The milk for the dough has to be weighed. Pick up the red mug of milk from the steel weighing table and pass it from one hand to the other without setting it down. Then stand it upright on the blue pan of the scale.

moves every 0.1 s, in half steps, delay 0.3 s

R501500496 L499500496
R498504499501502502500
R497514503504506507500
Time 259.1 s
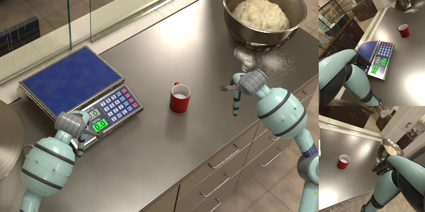C551 R589826529500600500504500600096t515488623i521606624m504606625r487607622e643819456 L470831487500600501495501400096t515512623i521394624m504394625r487393622e439826395

R497526510509510513500
R497538518511514518500
R493546523512518522500
R491552524513520525500
R491552524515520526500
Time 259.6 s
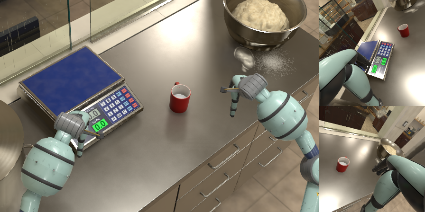C551 R588831532491599506512495599096t515488623i521606624m504606625r487607622e648823458 L470831486500600500495500400096t515512623i521394624m504394625r487393622e439826395

R491554524517520526500
R492554525517522526500
R492556525515522527500
R491554524515520527500
R490554526515520526500
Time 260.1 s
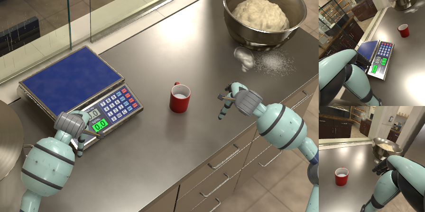C551 R585846541470592524534486593096t515488623i521606624m504606625r487607622e657833461 L470831486500600500495500400096t515512623i521394624m504394625r487393622e439826395

R488554526515520526500
R489554524515522526500
R491556524515522526500
R488556526517520526500
R488556526517522526500
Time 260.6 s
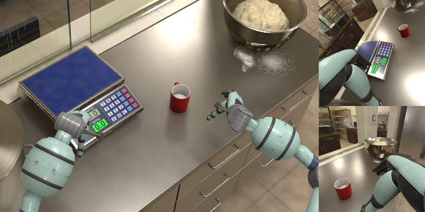C551 R581862550455576546557486581096t515488623i521606624m504606625r487607622e660844465 L470831486500600501495500400096t515512623i521394624m504394625r487393622e439826395

R488556526515522527500
R486556525515520527500
R487556528515520526500
R483564535515522526500
R477570543516520524500e440564526
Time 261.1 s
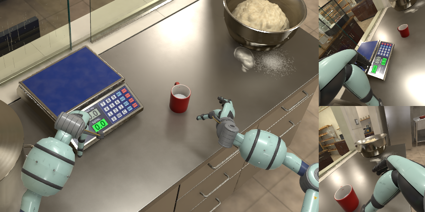C551 R577877559448556565575492566096t515488623i521606624m504606625r487607622e656858471 L470831486500600501495501400096t515512623i521394624m504394625r487393622e439826395

R470572550511516518500e426536524
R467564553507510512500e418518521
R472548544505506506500e429520514
R481532530e443522510
R489520515
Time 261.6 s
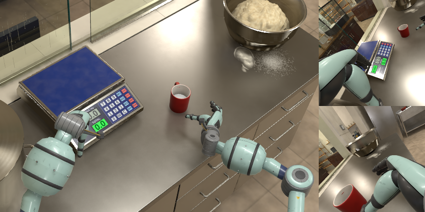C551 R571894572450540577584500554096t515488623i521606624m504606625r487607622e642869476 L470831487500600500495500400096t515512623i521394624m504394625r487393622e439826395

R496502505
hold
hold
hold
R499498496
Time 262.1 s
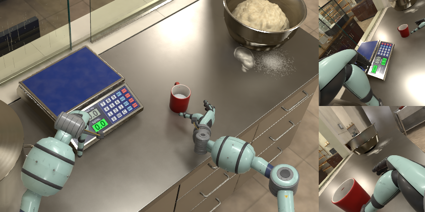C551 R568899577451540578585500553096t515488623i521606624m504606625r487607622e636871477 L470831486500600500495500400096t515512623i521394624m504394625r487393622e439826395

hold
R498496493
hold
hold
R501498496
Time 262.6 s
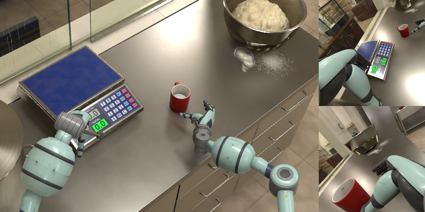C551 R567899577451540578585500553096t515488623i521606624m504606625r487607622e635871477 L470831486500600500495500400096t515512623i521394624m504394625r487393622e439826395

hold
R501498498
R494502506
R487508517
R481516530e440514505
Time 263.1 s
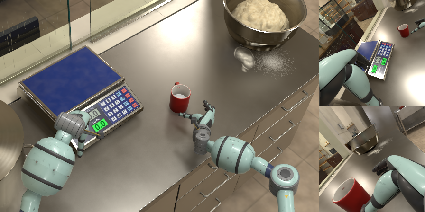C551 R567899577451540578585500553096t515488623i521606624m504606625r487607622e635871477 L470831486500600500495500400096t515512623i521394624m504394625r487393622e439826395

R476520539502500501500e422512503
R473518542
R473518540
R478516533
R482512524
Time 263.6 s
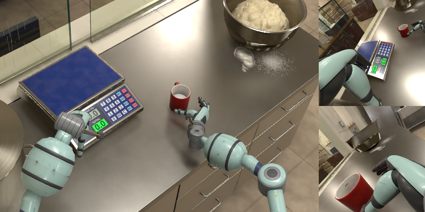C551 R561904587451539578584500554096t515488623i521606624m504606625r487607622e622873478 L470831486500600500495500400096t515512623i521394624m504394625r487393622e439826395

R487508515
R495504503
hold
R506498487
hold
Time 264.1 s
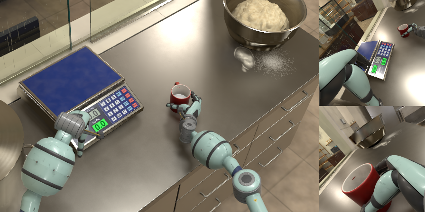C551 R556908595451539578584500554096t515488623i521606624m504606625r487607622e604879475 L470831486500600501495500400096t515512623i521394624m504394625r487393622e439826395

hold
hold
hold
Rt500502501i500498501m500497500r500497500
Rt500505501i500495501m500495500r500495500
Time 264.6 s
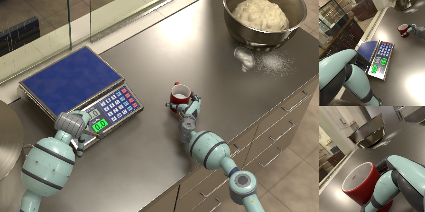C551 R556908596451539578585500553096t515488623i521606624m504606625r487607622e603879474 L470831486500600500495500400096t515512623i521394624m504394625r487393622e439826395

Rt500504501m500495500r500495500
Rt500504501i500495500m500495500r500495500
Rt500506500i500495500m500495500r500495500
Ri500495500m500495500r500495500
Rt500504500i500495500m500495500r500495500
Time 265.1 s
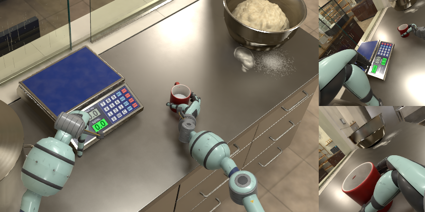C551 R556908596451539578585500553092t515493624i521600625m504601625r488601622e603879474 L470831486500600500495500400096t515512623i521394624m504394625r487393622e439826395

Rt500505500i500495500m500495500r500495500
Rt500505500i500495500m500495500r500495500
Rt500502500i500495500m500495500r500495500
Rt500499500i500495500m500495500r500495500
Ri500495500m500495500r500495500
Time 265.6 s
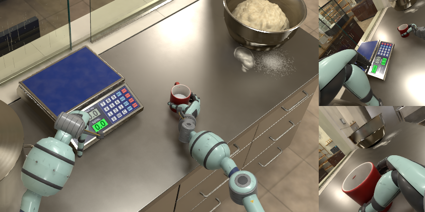C551 R556908595451539578584500554077t515500624i521591625m504593625r488593622e603879474 L470831486500600500495500400096t515512623i521394624m504394625r487393622e439826395

Ri500500501m500495500r500495500
Rt500501500i500499500m499500500r500495500
Rt500512501i500494500m500498500
Rt501525500i500486499m500495499
Rt502536498i500481499m501491499r500496500
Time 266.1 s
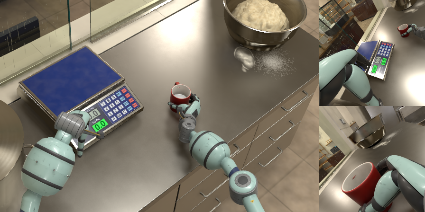C551 R556908596451539578585500553074t515498624i521588626m504588625r488586622e603879474 L470831486500600500495500400096t515512623i521394624m504394625r487393622e439826395

Rm500491499r500495500
R505490485t501534497i499481498m500490499 L502500501501500498500
R507478485i499480498 L510500509499502496500
R505460485 L519502518498502491500
R503442482502498501500t503534497i500481498 L531504528498502485500
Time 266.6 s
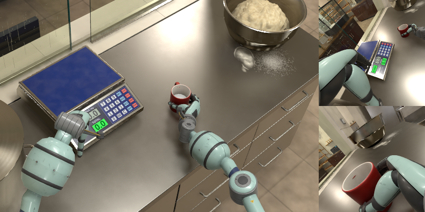C551 R556908595451539578584500554070t515502625i521587626m504587625r487586622e603879474 L470831487500600501495501400096t515512623i521394624m504394625r487393622e439826395

R501432475500494500500 L539504537499504481500
R498438466500490500500 L538504539499504483500
R494446458500486500500 L538506539497504482500
R490452451500480500500 L542506542498504480500
R484460435500474500500 L546508549499506477500
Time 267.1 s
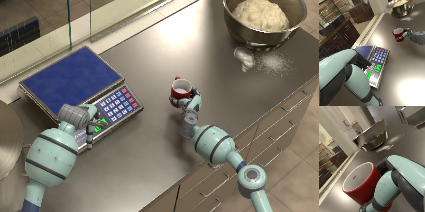C551 R555895592448539576582500557070t515502625i521586625m504587625r487586622e612870477 L479833496513599498492499400096t515512623i521394624m504394625r487393622e441822402

R478468420499470502500 L551508553497506474500
R476470413499466502500 L554508556497506474500
R476472413500464500500 L555508559498506472500
R474472413500466500500 L555510559498506472500
R473474410500466500500 L555512559497504474500e529514590
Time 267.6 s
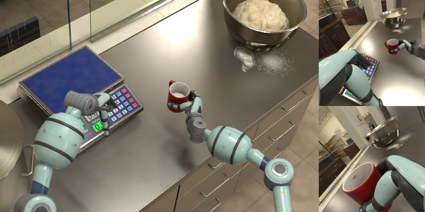C551 R550885574431539561566500575070t515502625i521586625m504587625r487586622e633861476 L493835512534594493486498401096t515512623i521394624m504394625r487393622e446820415

R474474413500464500500 L556512557497504474500e526528594
R474474413498464501500 L560518551497506474500e525536591
R474474415498466501500 L563530542499504477500e521542582
R474474419500468500500 L560538529499502483500e520536567
R476476426500470500500 L551540511499502489500
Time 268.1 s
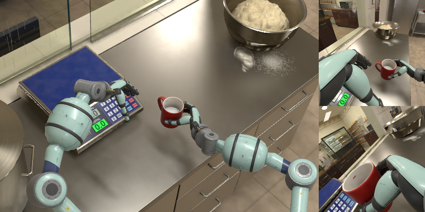C551 R543878550415539536539500592070t515502625i521586625m504587625r487586622e648856473 L510838529555582488480499402096t515512623i521394624m504394625r487393622e450825434

R481478440500474500500 L542536498
R487484454500482500500 L530530492501500496500
R492490470500488500500e499490498 L517520491
R496494484 L506508494
hold
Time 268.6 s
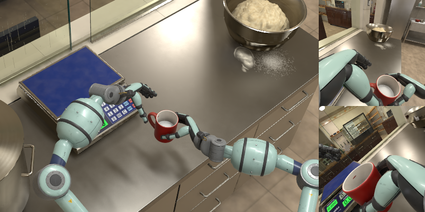C551 R537873532409539514515500599070t515502625i521586625m504587625r487586622e654852470 L524848533563577486478500402096t515512623i521394624m504394625r487393622e451830441

hold
hold
hold
hold
L498496491
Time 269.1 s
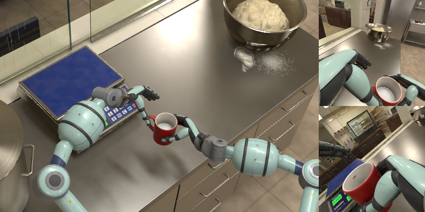C551 R537873530409539512513500599070t515502625i521586625m504587625r487586622e654850469 L525850533563576486478500402096t515512623i521394624m504394625r487393622e451830441

R499498496
hold
hold
hold
L512506493
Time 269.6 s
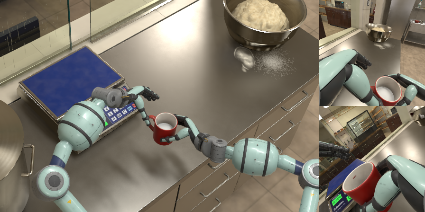C551 R536873530409539512513500599070t515502625i521586625m504587625r487586622e654850469 L524849532563576486478500402096t515512623i521394624m504394625r487393622e450830440

L526518489
L538530486501500502500
L544538486
L541540487
L535538488
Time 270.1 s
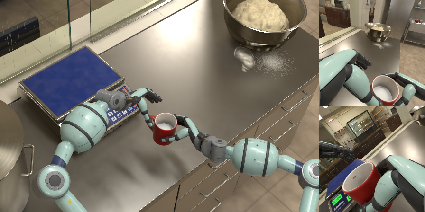C551 R536873530409539512513500599070t515502625i521586625m504587625r487586622e654850469 L529854531562577486478500402096t515512623i521394624m504394625r487393622e451830441

L526530489
L517520491
L509510492
hold
hold
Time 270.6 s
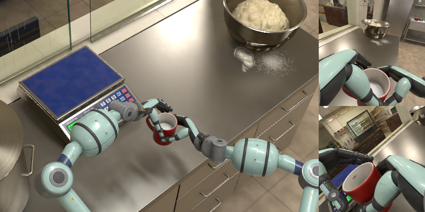C551 R536873530409539512513500599070t515502625i521586625m504587625r487586622e654850469 L538863529562577486478500402096t515512623i521394624m504394625r487393622e453829443

Lt500499501i500501501m500502500r500502500
Lt500496501i500505501m500505500r500505500
Lm500505500r500505500
Lt500494501i500506501m500505500r500505500
Lt500493500i500506500m500505500r500505500
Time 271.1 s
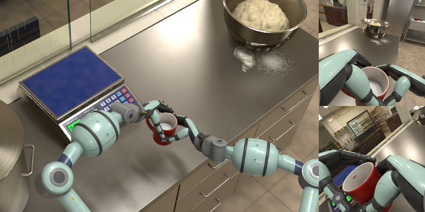C551 R536873530409539512513500599070t515502625i521586625m504587625r487586622e654850469 L538864529562577486478500402096t515510623i521397625m504396625r488396622e453829443

Lt500494500m500505500r500505500
Lt500495500i500504500m500505500r500505500
Lt500494500i500505500m500505500r500505500
Lt500494500i500505500m500505500r500505500
Lt500494500i500505500m500505500r500505500
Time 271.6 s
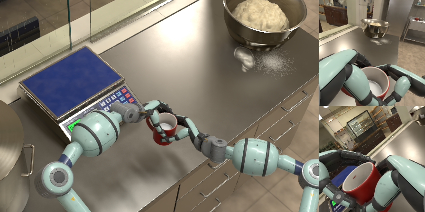C551 R536873530409539512513500599070t515502625i521586625m504587625r487586622e654850469 L538864529562577486478500402081t515501624i521406625m504405625r488404622e453829443

Lt499500500i500501500m500505500r500505500
Lt500497500m500501500r500506500
Lt500485500i500507500m500503500
Lt501472499i500514500m500506500
Lt502464496i500519499m500509499r500505500
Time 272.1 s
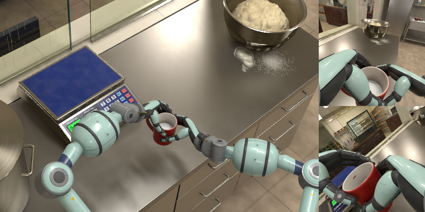C551 R536873530409539512513500599070t515502625i521586625m504587625r487586622e654850469 L538864529562577486478500402075t515499624i521409625m504409625r488411622e453829443

Lm500510499
Lt501465495i499519499m500511499
hold
hold
hold
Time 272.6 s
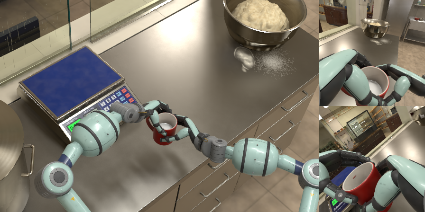C551 R536873530409539512513500599070t515502625i521586625m504587625r487586622e654850469 L538864529562577486478500402071t516495624i521411625m504409625r487412622e453829443

hold
L501496498
hold
Rt501533497i500480498r501495499
L501498496
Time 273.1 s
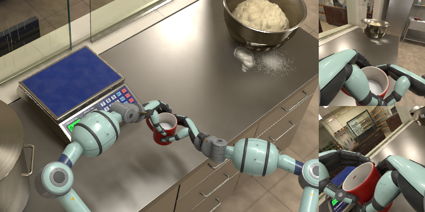C551 R536873530409539512513500599070t515502625i521587625m504587625r487586622e654850469 L538864529562577486478500402070t516495624i521411625m504409625r487412622e453829443

hold
hold
Rt500517500i500490500m500495500r501497500
Rt501500500i500499500m500499500r500500501
Rt500499500i500501500m500501500r500501500
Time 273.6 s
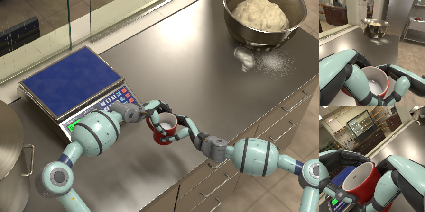C551 R536873530409539512513500599070t515502625i521587625m504587625r487586621e654850469 L538864529562577486478500402070t516495624i521411625m504409625r487412622e453829443

hold
Rt500500501i500501500m500501500r500501500
R499500496t500499500m500501500r500501500
Rt501496500i500504500m500505500r500505500
Rt501492499i500511500m501512500r500510499
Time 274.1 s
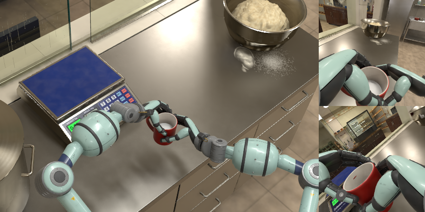C551 R536873530409539512513500599075t514499625i520589625m503589625r487588621e654850469 L538864529562577486478500402070t516495624i521411625m503409625r487412622e453829443

Rt500492499i501512500r500513500
Rt500496500i501507500r500508500
Rm500501500r500504500
Rt500502500i500499500
hold
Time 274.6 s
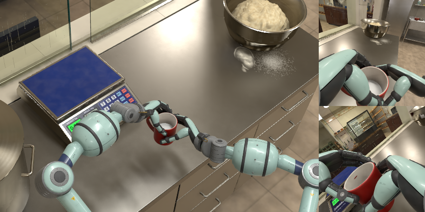C551 R536873530409539512513500599096t515491624i521602625m504601626r487601621e654850469 L538864530562577486478500402070t515495624i521411625m503409625r487412622e453829443

hold
Lt500466495i500520499m501511499r501505500
hold
hold
R512492493t500497500i500502500m500503500r501503500
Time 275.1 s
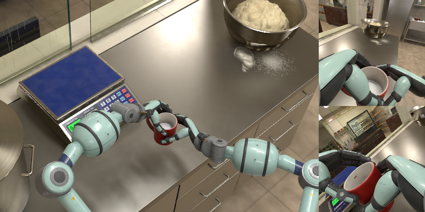C551 R536873530409539512513500599093t515493624i521601625m504601626r487602621e654850469 L538864530562577486478500402070t514495624i521411625m504409625r487412622e453829443

R528486492t500495499i500505499m500505500r501505500 L497496497500498500500
R545478489 L489492503500494500500
R560474487 L478490510500490500500t503466495i499519499
R571470486 L463488520500484500500
R574466485e550472461 L447488530502478501500
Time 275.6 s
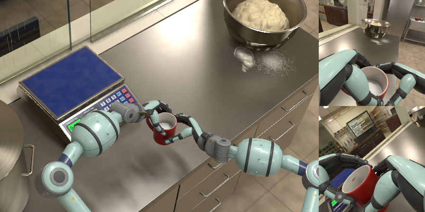C551 R544870529409539512513500599096t515488623i521605624m504606626r488606621e659848467 L537863531563577488481500402070t514495624i521411625m504409625r487412622e453829442

R569468485e543472461 L434482539502472501500
R565470486500500500500e539476462 L422480545500468500500
R550478488 L418484548499466502500
R534484491 L418488550499466502500
R516492494 L420490551502466501500
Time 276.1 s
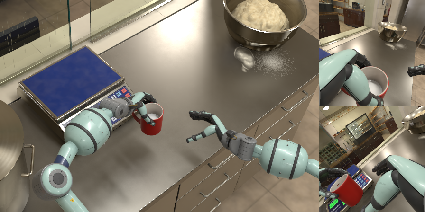C551 R563861527409538512513500599096t515488623i521606624m504606626r488607621e675842455 L520860543564576503505500400070t515495624i521411625m504409625r487412622e452827439

L418492550502464501500
L418492548501464502500
L420494549501464502500
L422496550499464502500
L422496550500466500500e533520556
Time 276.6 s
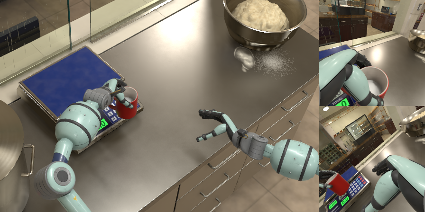C551 R566860526409539512513500599096t515488623i521606624m504606626r488607621e678840451 L499859557560577522535500406070t515495624i521411625m504409625r487412622e455824440

L420496551502464501500
L420498549502464501500
L423494548501466502500
L428496543499466502500t503466496
L446498532500474500500
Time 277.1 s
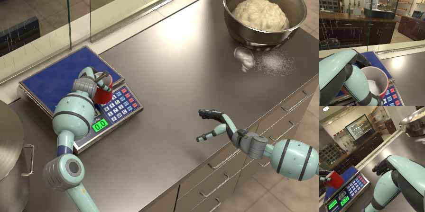C551 R566860526409539512513500599096t515488623i521606624m504606626r488607621e678840451 L476859574550576541564500423070t515495624i521411625m504409625r487412622e461825448

L465502519502482501500e535546559
L474502511501486502500e526554554
L476500510501488502500e523566555
L472508508500486500500e525572556
L474528505500486500500e523566549
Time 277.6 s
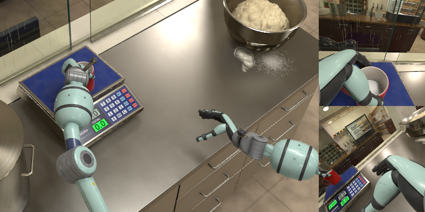C551 R566860526409539512513500599096t515488623i521606624m504606626r488607621e678840451 L462859584540577550579500438071t515495624i521411625m504409625r487412622e467832459

L480538502500490500500e525560541
L490532497e527546535
L499522489502498501500e522526525
L504514487e518520522
L504508487e520520523
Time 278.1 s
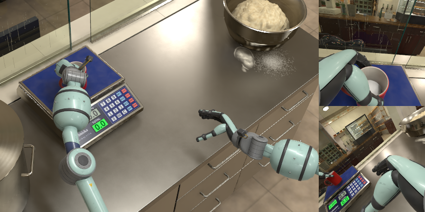C551 R566860527409539512513500599096t515488623i521606624m504606626r488607621e678840451 L455867589535577553584499446071t515495624i521411625m504409625r487412622e466844464

L503506489
L503504489
hold
hold
hold
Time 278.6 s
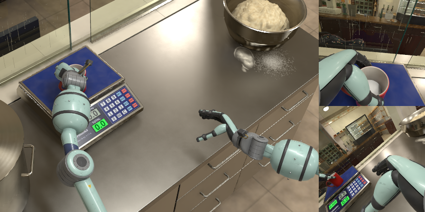C551 R566860526409539512513500599096t515488623i521606624m504606626r488607621e678840451 L455869589535576554584500446071t516495624i521411625m504409625r488412622e465844463

L503500489t501469496i498518499m500510499
L503498489t500486500i499508500m500504500r500502500
Lt500501500i501500500m500500501r500499500
Li500499500m500499500
Li500499500r500499500
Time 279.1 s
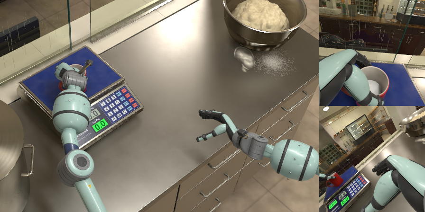C551 R566860526409539512513500599096t515488623i521606624m504606626r488607621e678840451 L455869589534577554584500446071t516496624i521411625m504409625r488412622e465844463

Lt501500500m500499499r500499500
Lt500501500i500498500m500498500r500498500
Lt500506500i500494500m500494500r500494500
Lt499508500i499491500m500492500r500491500
Lt499509500i499495501m500491500r500491500
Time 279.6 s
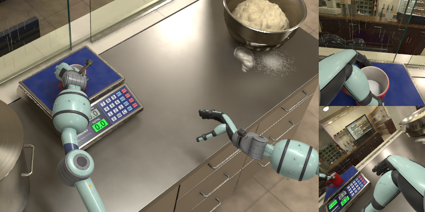C551 R566860526409539512513500599096t515488623i521606624m504606626r488607621e678840451 L455869589535577554584500446076t516498624i522409625m504407625r487410622e465844463

Lt499505500i500496500m500495500r500494500
Lt500501500m500499500r500497500
hold
L502496488t500501500i500497500m500499500r500497500
L497486482t500505499i500495499m500496500r500494500
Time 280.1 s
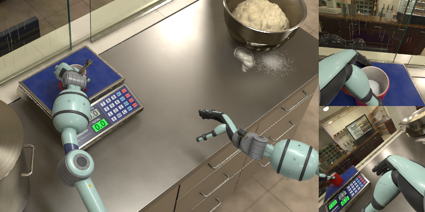C551 R566860526409539512513500599096t515488623i521606624m504606626r488607621e678840451 L455869589535577554584500446095t515508624i521399625m504397625r487399622e465844463

L492474472
L486458458
L481448444
L484448430
L493454419
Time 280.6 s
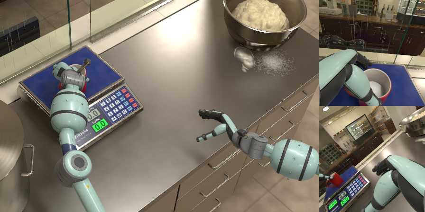C551 R566860526409539512513500599096t515488623i521606624m504606626r488607621e678840451 L453864585534577554584500446096t515512623i521394624m504394625r487393622e462841460

L499462414
L503466413
L505470416
L503472421
L502478438
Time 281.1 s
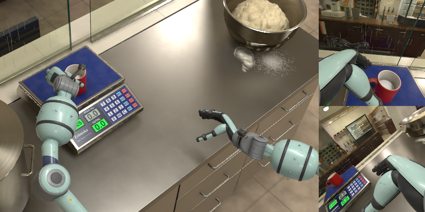C551 R566860526409539512513500599096t515488623i521606624m504606626r488607621e678840451 L451852564534576555585501447096t515512623i521394624m504394625r487393622e447834440

L503486457
L503494478
L500498492
hold
hold
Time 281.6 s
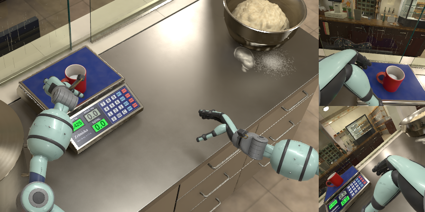C551 R566860526409539512513500599096t515488623i521606624m504606626r488607621e678840451 L452847550534577555585501447096t515512623i521394624m504394625r487393622e441835429

hold
hold
hold
hold
hold
